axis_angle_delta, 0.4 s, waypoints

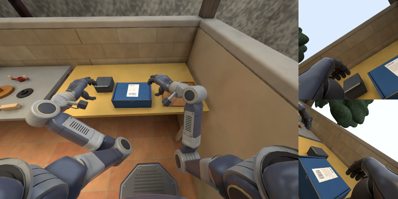R 506 -42 193, 39 37 -84, 71 47 53, 55, tips 15 12 125, 21 82 126, 4 82 125, -12 82 122, -28 84 109. L 493 273 204, 54 -15 -83, -84 2 -54, 60, tips 15 -9 125, 21 -84 126, 4 -84 125, -13 -85 121, -27 -87 109. Base. Head -2 50. Camera 109 -3 582, 64 -3 -77, -4 -100 0

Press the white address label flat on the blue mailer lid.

right position: -1.1 -2.5 0.9; rotation: 0.16 0.14 -0.98 4.2; gripper: 5.6; thumb: 0.1 -0.1 -0.1; index: 0.0 -0.1 0.0; middle: 0.0 0.0 0.0; ring: 0.0 0.0 0.0; little: 0.0 0.0 0.0
left position: 0.0 0.0 0.0; rotation: -0.16 -0.43 0.89 0.6; gripper: 6.0; thumb: 0.0 0.0 0.0; index: 0.0 0.0 0.0; middle: 0.0 0.0 0.0; ring: 0.0 0.0 0.0; little: 0.0 0.0 0.0
base: 0.0 0.0 0.0
head: -0.1 0.0
